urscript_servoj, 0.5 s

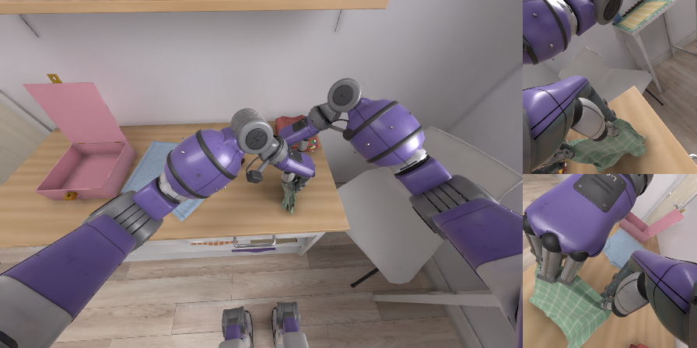R joints 67 35 -36 93 81 -85 -51, 494 -121 894, 0 1 -100, 5 100 1, 0, tips 16 37 124, 22 48 125, 4 46 124, -12 47 121. L joints 69 12 -57 103 62 -77 -23, 392 -120 894, 0 -4 -100, 5 100 -4, 0, tips 15 -37 125, 22 -50 126, 3 -49 126, -12 -47 122. Torso joints 436. Base. Head -5 55. Camera 156 -6 1308, 57 -5 -82, -9 -100 0
servoj([1.1634, 0.6149, -0.6315, 1.6195, 1.4146, -1.4795, -0.8973]) # right
rq_move(255) # right
set_thumb([0.016, 0.037, 0.124]) # right
set_index([0.022, 0.048, 0.125]) # right
set_middle([0.004, 0.046, 0.124]) # right
set_ring([-0.012, 0.047, 0.121]) # right
servoj([1.2127, 0.2168, -1.0025, 1.8009, 1.0899, -1.3495, -0.4081]) # left
rq_move(255) # left
set_thumb([0.015, -0.037, 0.125]) # left
set_index([0.022, -0.050, 0.126]) # left
set_middle([0.003, -0.049, 0.126]) # left
set_ring([-0.012, -0.047, 0.122]) # left
set_torso([0.436])
set_base([0.000, 0.000, 0.0000])
set_head([-0.0863, 0.9614])

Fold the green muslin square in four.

servoj([1.1710, 0.5226, -0.7362, 1.5833, 1.2654, -1.4434, -0.8435]) # right
set_thumb([0.021, 0.079, 0.100]) # right
set_index([0.017, 0.023, 0.111]) # right
set_middle([0.005, 0.035, 0.118]) # right
servoj([1.0833, 0.3508, -0.9537, 1.8225, 1.1592, -1.2134, -0.5792]) # left
set_thumb([0.022, -0.083, 0.098]) # left
set_index([0.017, -0.023, 0.111]) # left
set_middle([0.006, -0.035, 0.118]) # left
